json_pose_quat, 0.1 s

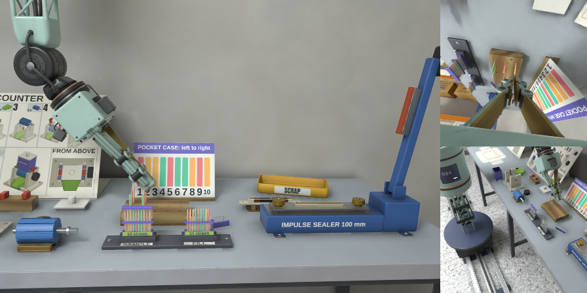R 608 520 82, 65 0 -76, 0 100 0, 3. Camera 698 -339 332, 10 98 -19, 100 -9 3
{"arm": {"position": [0.608, 0.520, 0.082], "rotation": [0.344, 0.002, 0.939, 0.002], "gripper": 0.003}}

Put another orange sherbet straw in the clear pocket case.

{"arm": {"position": [0.609, 0.519, 0.096], "rotation": [0.344, 0.004, 0.939, 0.001], "gripper": 0.005}}
